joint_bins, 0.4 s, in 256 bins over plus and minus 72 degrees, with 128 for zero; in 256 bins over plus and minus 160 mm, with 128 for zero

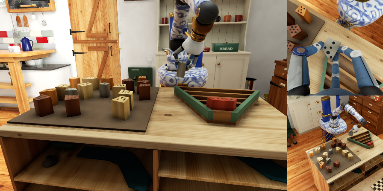R joints -3 39 10 79 -11 100 -75, 449 38 163, -57 -22 -79, -8 97 -21, 28, tips 0 -40 147, 10 8 148, -11 8 148. Torso joints 480. Base. Camera 1318 -7 285, -94 -17 -30, -17 99 -2

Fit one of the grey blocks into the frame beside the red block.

115 135 137 117 87 120 81 24 128 128 128 128 128 128 128 128 128 128 128 128 128
